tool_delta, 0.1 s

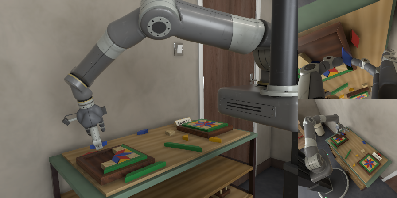R -220 302 872, 13 96 25, -29 -20 94, 22, tips 0 -25 158, 30 112 168, 0 21 160, -30 110 167. Base. Camera 1182, -1 14 99, 100 5 0

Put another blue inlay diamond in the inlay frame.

R492493500507492536485t500502500i500505496m500498499 B500500500
